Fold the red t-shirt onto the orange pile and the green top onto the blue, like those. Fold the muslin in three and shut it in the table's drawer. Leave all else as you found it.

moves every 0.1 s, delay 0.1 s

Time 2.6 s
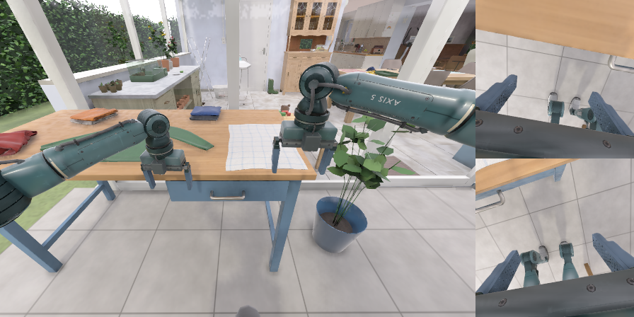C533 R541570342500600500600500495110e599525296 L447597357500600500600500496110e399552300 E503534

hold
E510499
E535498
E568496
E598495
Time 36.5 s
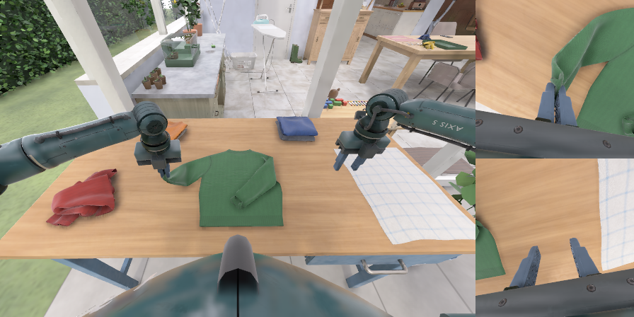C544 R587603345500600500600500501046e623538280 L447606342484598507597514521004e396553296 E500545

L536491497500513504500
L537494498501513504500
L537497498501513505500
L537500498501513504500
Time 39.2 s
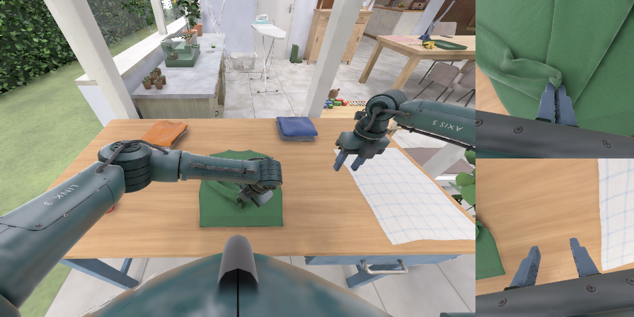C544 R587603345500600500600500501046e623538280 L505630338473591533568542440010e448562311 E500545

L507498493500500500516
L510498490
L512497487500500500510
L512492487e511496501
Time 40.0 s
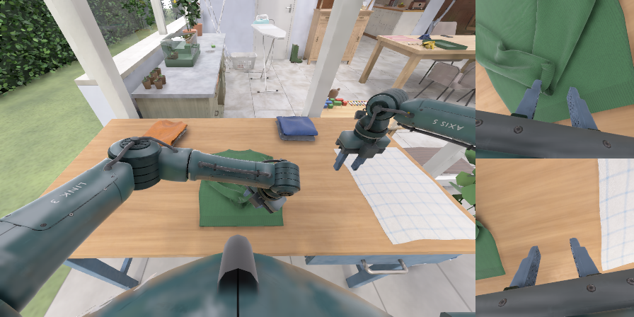C544 R587603345500600500600500501046e623538280 L512622331474591531570540441040e451559311 E500545

L494476504497493495500
L480483502497491495500
L465490500496489494500
L457493499496488494500e453499497
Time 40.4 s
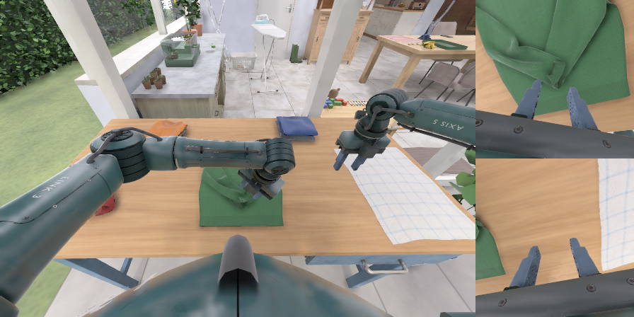C544 R587603345500600500600500501046e623538280 L506613332479595524580531449040e440557312 E500545

L456493499497488494500e453497494
L457493499497488495500e454498491
L458494499496488495500e456499488
L458493500496488495500
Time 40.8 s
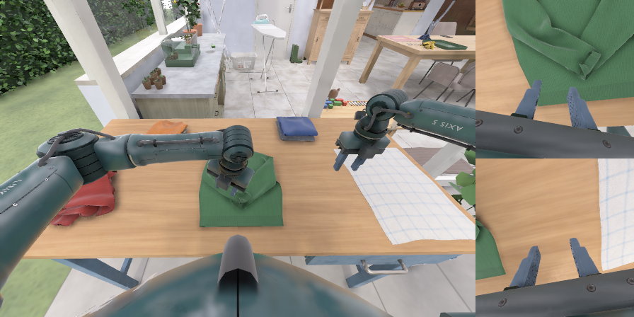C544 R587603345500600500600500501046e623538280 L487610331484597516591521463040e420557308 E500545

L458493500496488495500
L458493499496488494500
L458493499496488494500
L457493500496488495500
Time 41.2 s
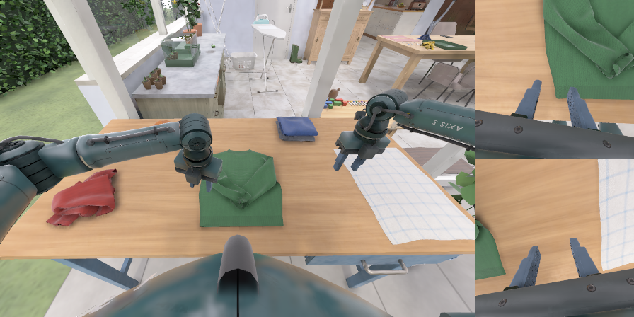C544 R587603345500600500600500501046e623538280 L469607331491599508597511479040e401556299 E500545

L458493500496488495500
L458493500496488495500
L461493499497489495500
L476496500498493497500
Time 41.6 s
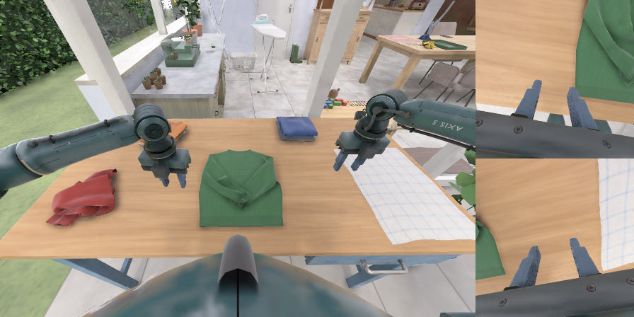C544 R587603345500600500600500501046e623538280 L450604331498600501600502497040e388554288 E500545

L492499500
hold
hold
hold
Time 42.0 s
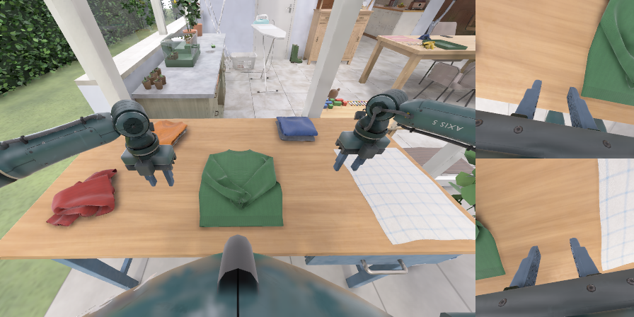C544 R587603345500600500600500501046e623538280 L446603330500600500600500501040e386553286 E500545

B509500500
B524500500
B535500500
B535500500
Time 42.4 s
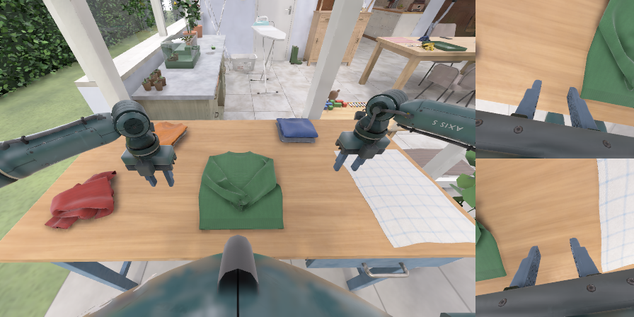C544 R587603345500600500600500501046e623538283 L446603331500600500600500501040e386553289 E500545

B524500499
hold
hold
hold
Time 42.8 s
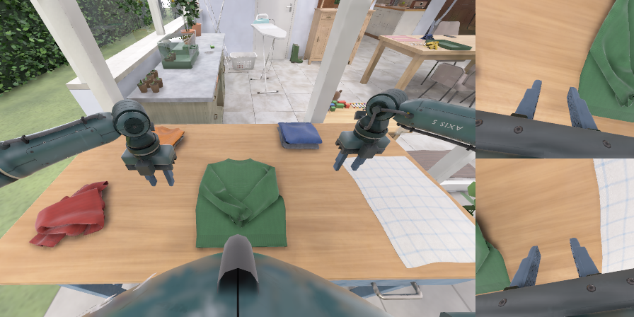C544 R587603345500600500600500501046e623538280 L446603330500600500600500501040e386553286 E500545

hold
hold
hold
hold
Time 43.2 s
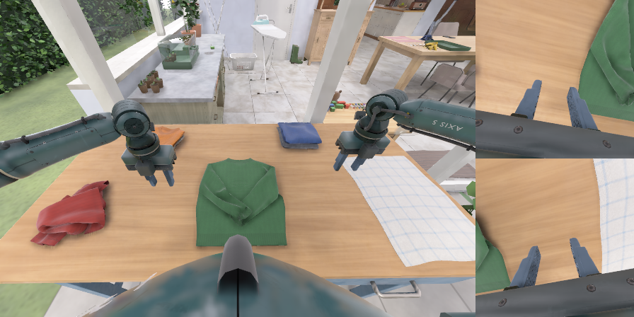C544 R587603345500600500600500501046e623538280 L446603330500600500600500501040e386553286 E500545

R491503504501500500500 L517502495501500500500
R481505509502500500497 L535505490502500500497
R477506511503500500500 L542506488502500500500
R478507511503500500500 L541506489502500500500
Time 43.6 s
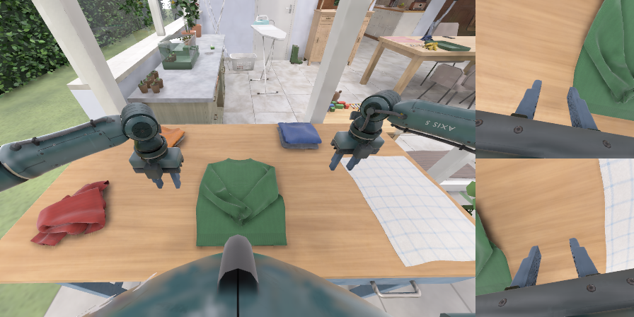C544 R582605347500600502600500501043e620539284 L456605328499600502600501501037e392556292 E500545

R478507511502500500500 L541506489502500500500
R477506511502500500500 L541506488502500499500
R477506511503500500500 L541505488502500499500
R478506510503500500500 L541505488502500500500e532506518
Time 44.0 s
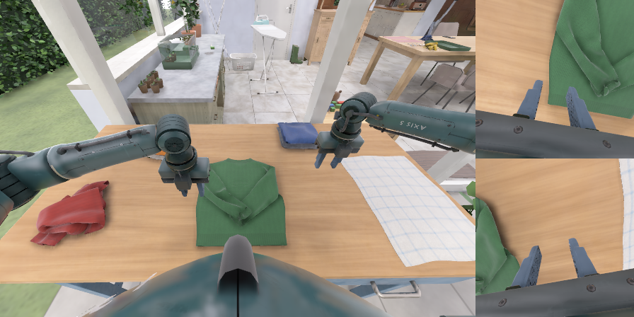C544 R572607352500600506600500501043e615540290 L474607323500600505600500501037e404561300 E500545

R478506510503500501500 L541505489502500500500e534505517
R478506511503500500497 L541505489502500500497e536506515
R478506511503500500500 L541506488502500499500
R478506510503500500500 L540505489502500499500
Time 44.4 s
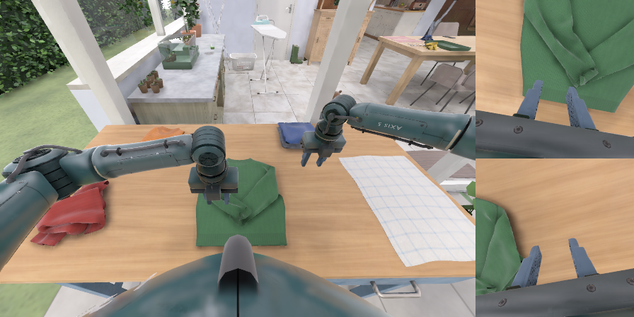C544 R562610357500600510600500501040e609542296 L492609318499600508600501501034e420563306 E500545

R478506510 L540505489502500500500
R478506511502500500500 L541505488502500500500
R477506511503499500500 L541506488502500500500
R478506510503500500497 L541506489502500499497
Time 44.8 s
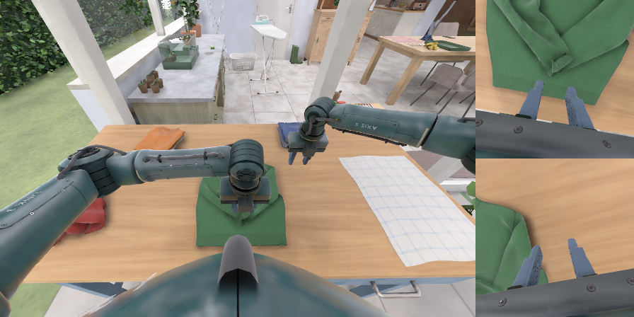C544 R553613361500599513600500501040e602544301 L510612313499599511600501501034e438566309 E500545

R478506510503500501500 L541505489502500499500
R478506510503500501500 L539506489502500500500e539500498
R483509506 L530510493
R488512502 L520514498
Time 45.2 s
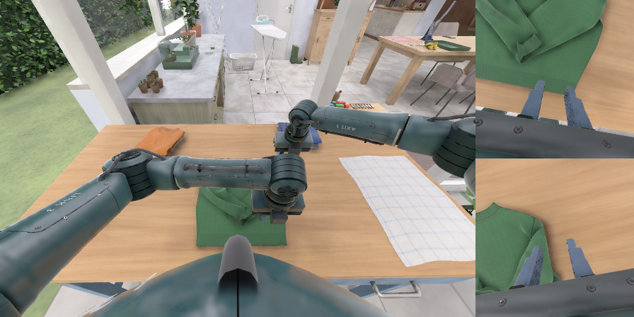C544 R543616366499598517600500501037e595546305 L527615308499599514600501501031e454567308 E500545

R491513500 L515517501
R491513500 L515518500
R491514500 L515517500
R491513500 L514516500
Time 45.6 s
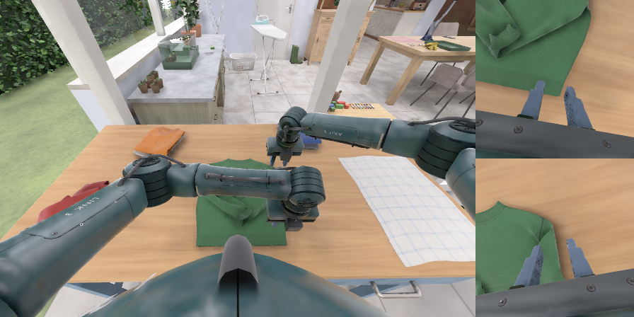C544 R539622366500598517600500501037e591549306 L534622308499599514600501501031e460570306 E500545

R494513499 L509515500
R499514500 L503513500
R501513500 L500512500
R500512500 L500512500
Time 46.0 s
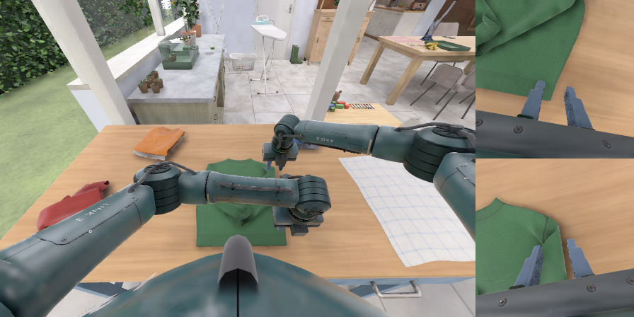C544 R537628366500598517600500501037e589552307 L537628308499599514600501501031e462573304 E500545

L500508500
R500502500
hold
R500500500
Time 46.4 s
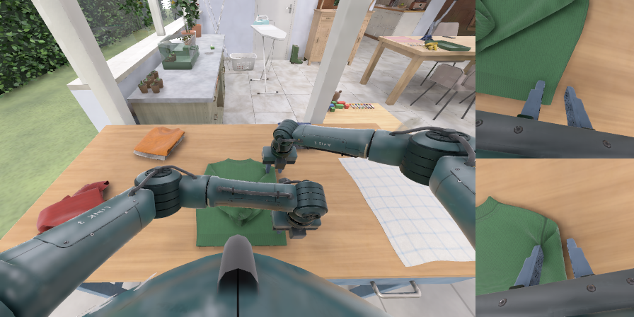C544 R537630366499598517600500501037e589553307 L537631308499599514600500501031e462574304 E500545

hold
hold
hold
R501500500
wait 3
R500503500 L500503500
R500506500 L500505500
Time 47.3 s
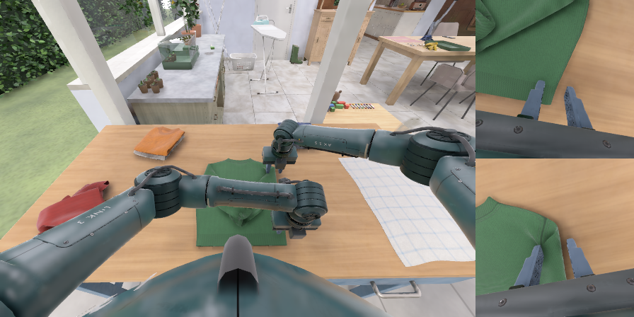C544 R538630366499598517600500501037e589553307 L537631308499599514600500501031e462574304 E500545

R500507500 L500506500
R500507500 L500507500
R500508500 L500507500
R500507500 L500506500
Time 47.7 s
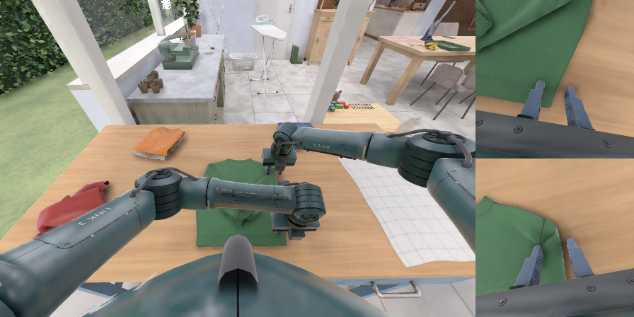C544 R538633366499598517600500501037e588555307 L537634308499599514600500501031e462575303 E500545

R500504500
L500501500
hold
hold
R499502500500500499493 L499501501500500500494
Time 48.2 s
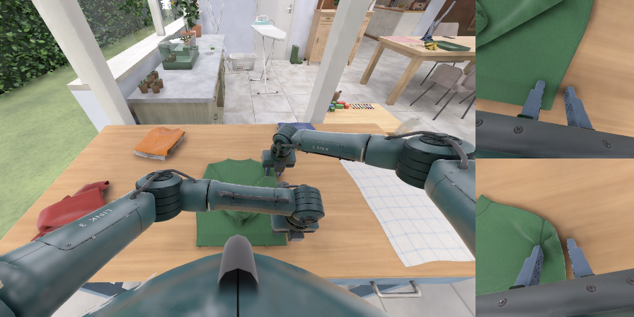C544 R537634366499598517600501501037e588555307 L537635308499599514600500501031e462575303 E500545

R497502500500500499486 L498501501500500500488
R496502500 L496501500
R497502500500500500490 L496501500500500499491
R497502500 L497501500
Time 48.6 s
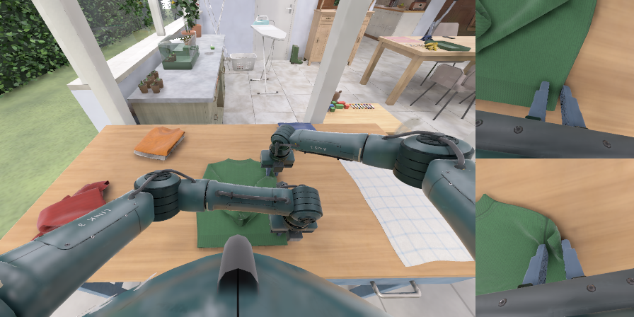C544 R536634366499598518600500501015e587555307 L535635308500599514600500501013e461576303 E500545

R497502500500500500494 L498501500500500500495
R497502500 L497501500
R497502500500500499495 L496501500500500500495
R496502499 L496501501
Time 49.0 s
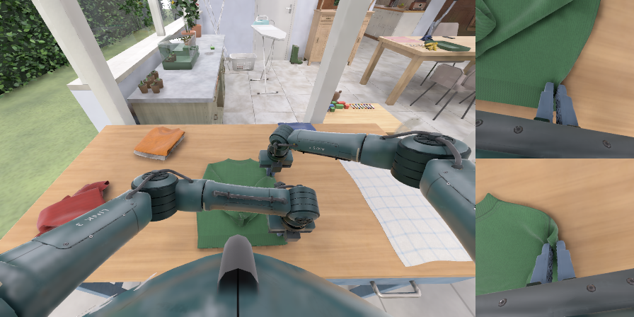C544 R535634366500598518600500501004e586555308 L534635308500599514600500501003e459576303 E500545

R496502499 L497501501e498497503
L498501500
hold
hold
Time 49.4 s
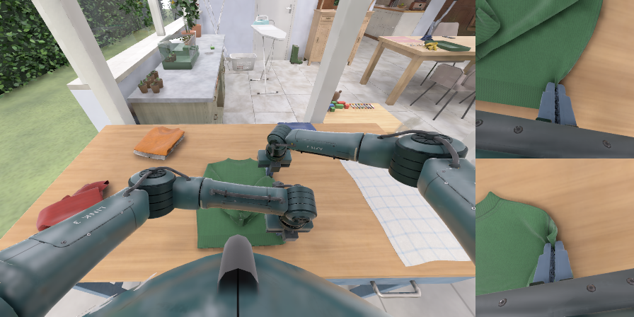C544 R534634366500598518600500501004e585555308 L533635308500599514600500501003e459575304 E500545

hold
R498496500500500497500 L498495500500500497500
R496490500500500494500 L497490500500500494500
R494488500500500493500 L496488501500500493500
R494489499500500493500 L495489500500500493500
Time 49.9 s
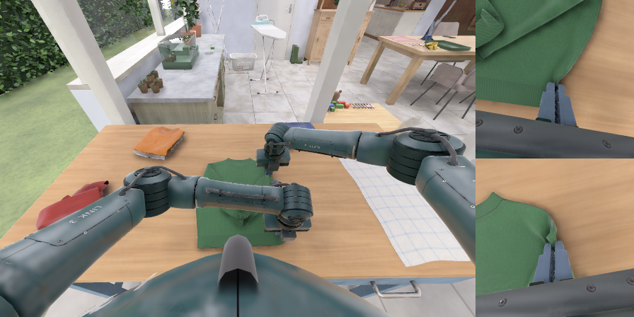C544 R533631366506598518600494501004e582553309 L532632308506599514600494501003e454575305 E500545

R493490500501499492500 L494490500500500493500
R491491500501500492500 L492491500500500492500
R490492500500500492500 L491493500500500492500
R490494500500500493500 L491494500499500493500
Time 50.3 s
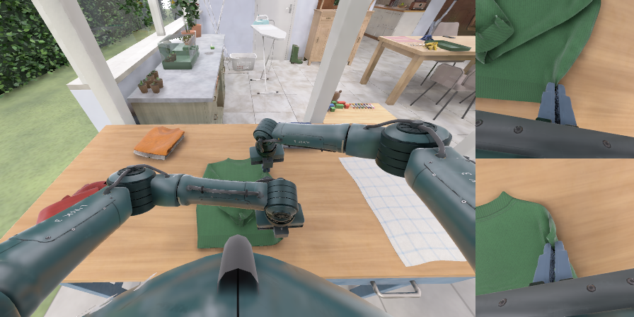C544 R529627366517597519599483501004e575550312 L529628308517597514598483501003e444575305 E500545

R490495500501500493500 L491495500499500493500
R489495500501500492500 L490496500500500493500
R488496499501500492500 L490497500501500492500
R489498499501500493500 L490499500500500492500
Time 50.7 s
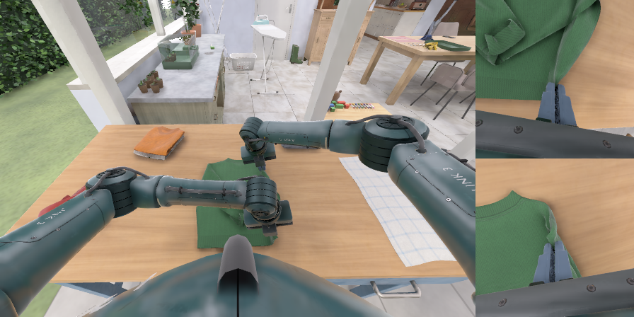C544 R525625366527594519596472501004e566549313 L525626308527595514596472501003e434577304 E500545

R490499500500500493500 L490501500500500493500
R490500500500500492500 L491502500500500493500
R490502499501499492500 L491503500500500492500
R491504500501499493500 L492504500500500492500e479502491
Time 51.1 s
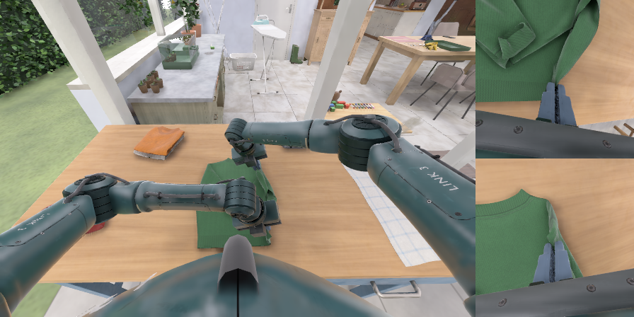C544 R520625366538590520592461501004e556550313 L521626308538591514592462501003e424579300 E500545

R492505500500500493500 L493506500500500493500
R493507500501500493500 L494508499500500493500
R495510499501500492500 L495510500500500492500
R497510500501500493500 L497510501500500493500
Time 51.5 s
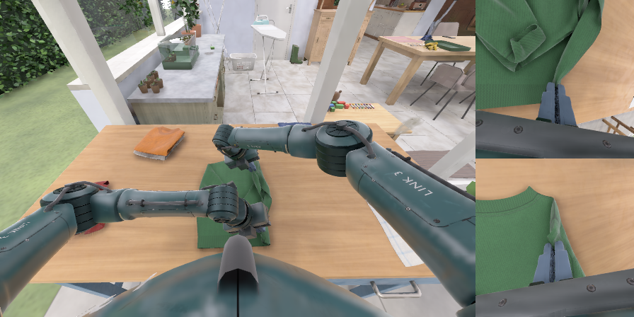C544 R517628366547586521588452501004e545554312 L518629308548587514588452501003e416581295 E500545

R497506500500500496500 L498507500500500496500
hold
hold
hold
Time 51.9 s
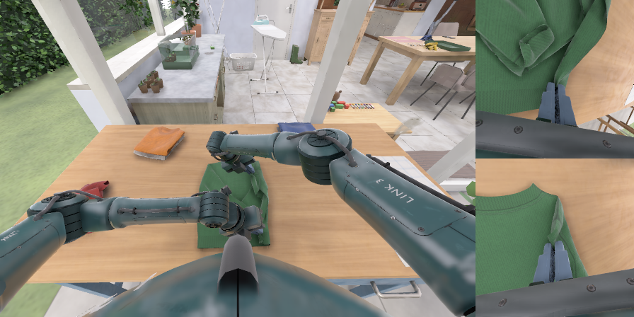C544 R516630366552583521585447501004e542555311 L517632308552584514585447501003e414582293 E500545

hold
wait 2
R499497501 L499497499
R498494503 L498494498
R497492504 L497493497
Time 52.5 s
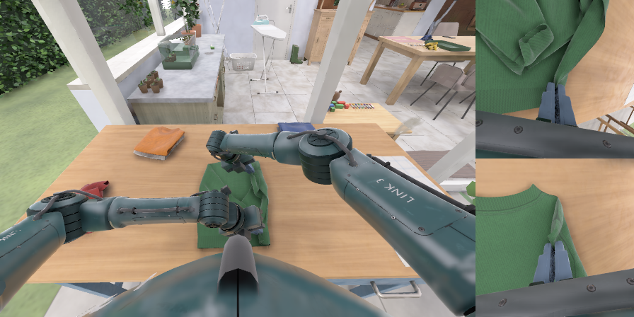C544 R516628366551583521585447501004e541555311 L517630308552584514585447501003e414582294 E500545

R497493503 L497493497
R497498502 L497497498
R497502502 L496501498
R497505502 L495504498
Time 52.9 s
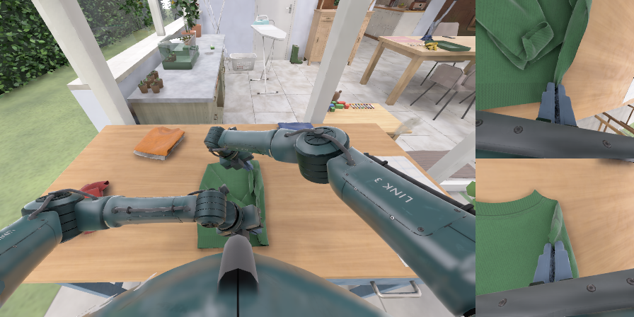C544 R514627367551583521585447501004e539555310 L515629307552584514585447501003e412581293 E500545

R497504502 L496504499
R499503501 L498502500
hold
hold
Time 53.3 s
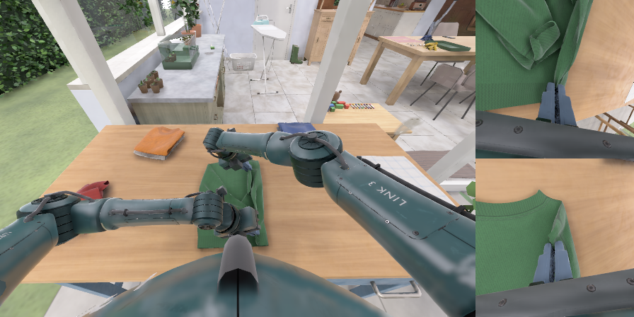C544 R514628368552583521585447501004e537556309 L514630306552584514585447501003e411581292 E500545

hold
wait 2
R498499500500500500510 L498500500500500500510
R496499500500500500518 L496499500500500500519
R493498499 L493498500
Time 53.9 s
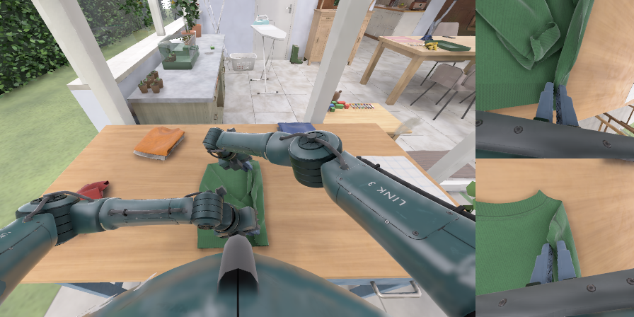C544 R513628368551583521585447501018e537556309 L514630306552584514585447501015e410581292 E500545

R492497499500500500512 L492496500500500500514
R490493500 L490493500
R489488500 L488488499
R491476500 L484479499e483484500
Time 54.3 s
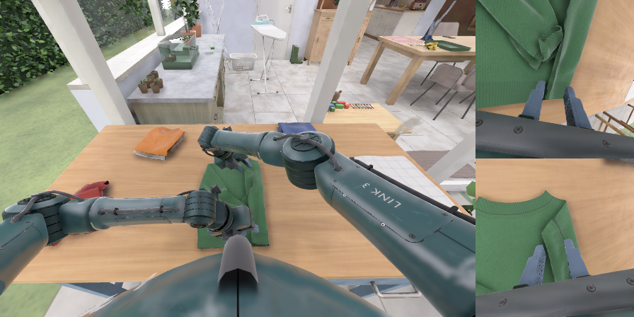C544 R509625368551583521585447501030e533555308 L509627306552584514585447501029e406579291 E500545

R496467499 L480472501
R508475492500500503500 L477479510500500503500
R519489483499500507500 L475491520500500507500
R527496478498500509500 L473497526500500509503
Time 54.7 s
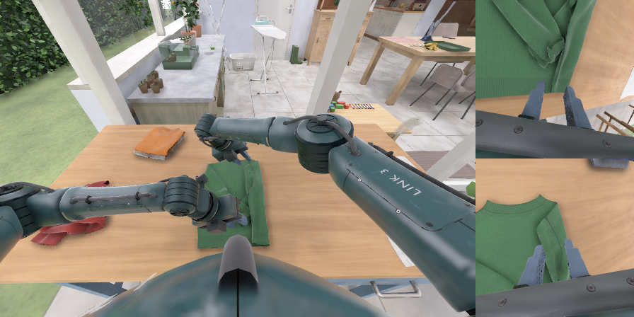C544 R511615364547585521587451501030e545546313 L500618310548586515587451501029e399570291 E500545

R530496475498501510500 L468498529501500510500
R530495472498501510500 L465497531501500510500
R531495471498501510500 L464497532501499511500
R532496472498501511500 L465497532500499511500
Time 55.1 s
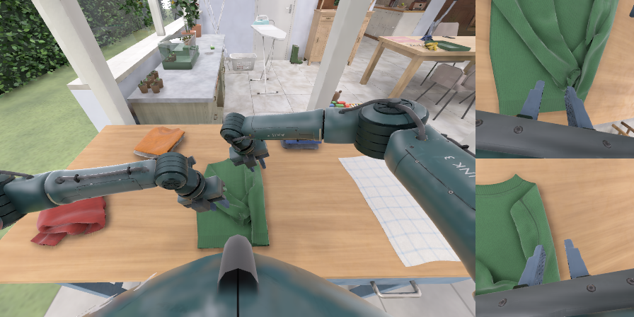C544 R524613352534592519594465502030e571542313 L485617324535593516594465501032e395563291 E500545

R532496472498500511500 L465496532500500511500
R532496472498500511500 L465496532501500511503e496484503
R531495472498501510500 L465496532501500511500
R531495472498501510500 L464496532501500511500
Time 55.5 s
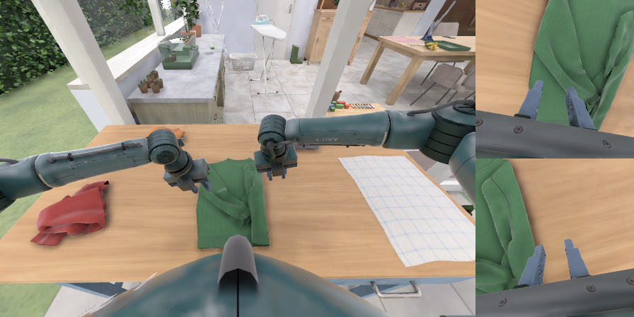C544 R538611340519597517598480502030e595540305 L469615338519597516598480501035e393556293 E500545

R531495473498501510500 L465496531501500510500
R531495473498500511500 L465496532501499511500
R531495472498500511500 L465496532501499511500
R525496477498501508500 L472496525500500509503
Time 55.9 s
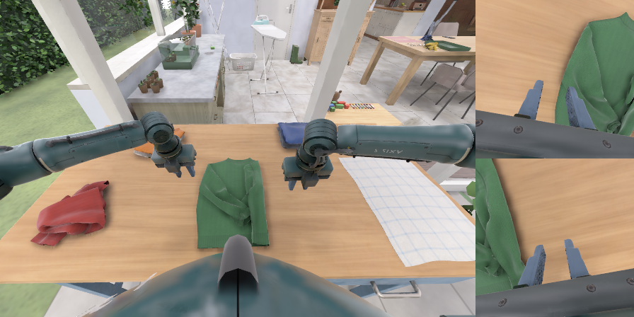C544 R551608328503599515600497502030e616540289 L454613351504598517600496501035e394553294 E500545

R513498488 L485498513
hold
R500500500500500500500
R500500500
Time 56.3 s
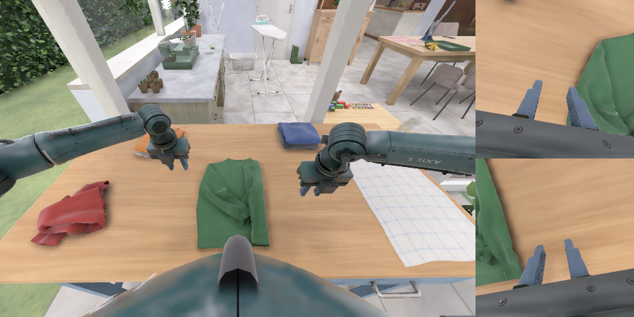C544 R554608325500599514600500501030e620540284 L450613355500599517600500501038e395552295 E500545

hold
hold
hold
R483502496e488497514 L504501503
R466503491 L508502506
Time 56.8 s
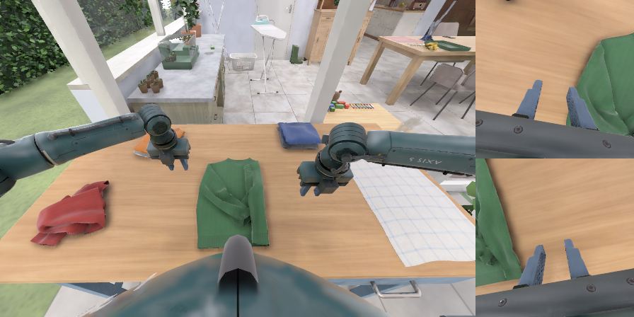C544 R554608325500599514600500501030e618539286 L450613355500599517600500501038e395552296 E500545

R458503490 L509503507
R458504490 L509503507
R459504489 L509503507e509498507
R459503489 L509503507
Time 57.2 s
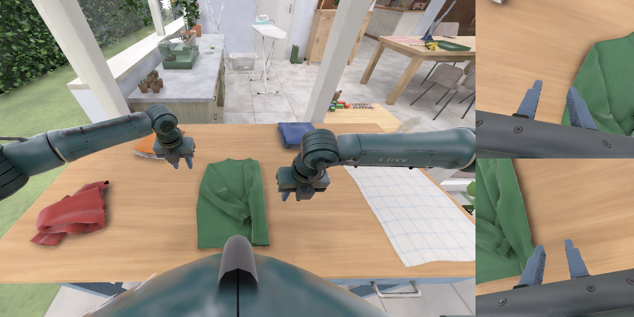C544 R536609320500599514600500501030e606541299 L454614358500599517600500501038e400553299 E500545

R459503489 L509503508
R459504490 L509503507
R459504490 L509503507
R459504489 L510503507
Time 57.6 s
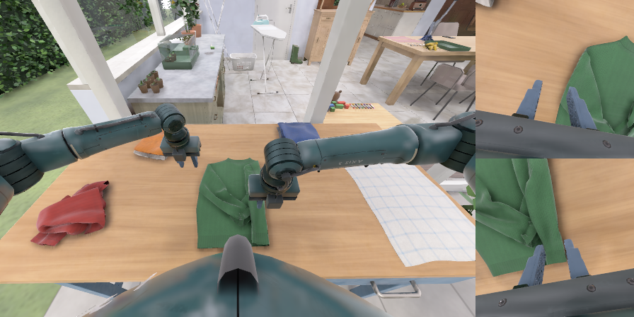C544 R518611316500599514600500501030e589544308 L458615361500599517600500501038e404553302 E500545

R459503489 L509503507
R460503489 L509503507
R460504489 L509503507
R459504489 L510503507
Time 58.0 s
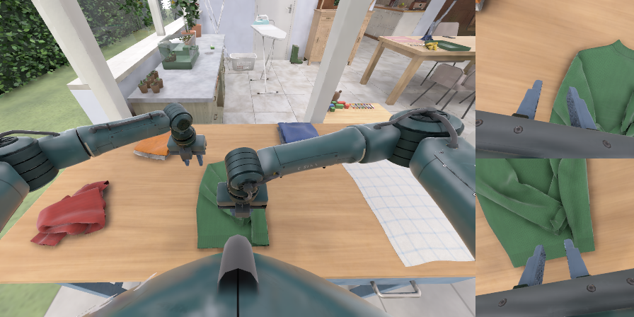C544 R500613311500599514600499501030e571547313 L462617364500599517600500501038e409554304 E500545

R459503490 L509502508
R461504490 L509503507
R470509494 L508506504
R480515498 L508509501
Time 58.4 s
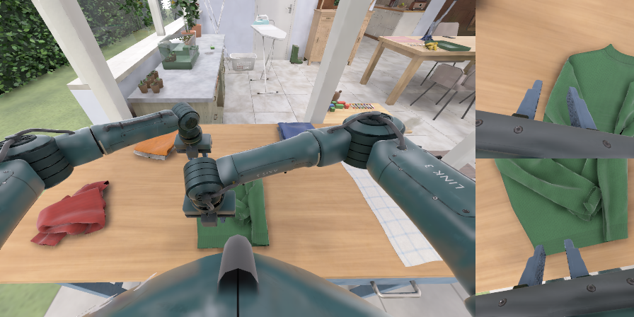C544 R483614307500599514600499501030e554550313 L466618367500599517600500501038e413555306 E500545

R484517500 L507509500
R484517500 L507509500
R484517499 L507509500
R486517499 L507510500
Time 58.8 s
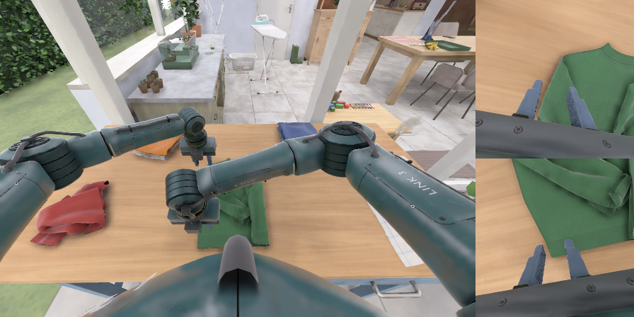C544 R476622307500599514600499501030e547554312 L469622367500599517600500501038e416557307 E500545

R492516500 L504512500
R497514500 L501513500
R500514500 L500514500
R500513500 L500514500
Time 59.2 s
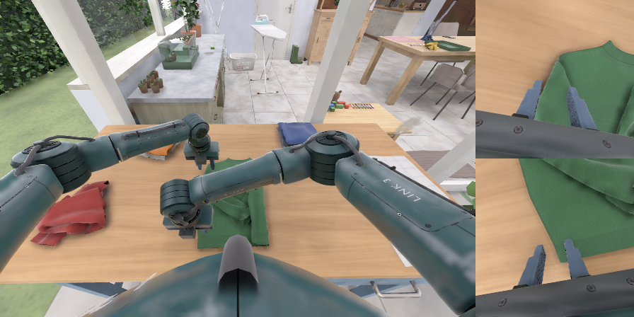C544 R473629307500599514600500501030e545558311 L471627367500599517600500501038e418560307 E500545

R500510500 L500511500
R500507500 L501507501
R500505500 L500506500
R500505500 L500507500
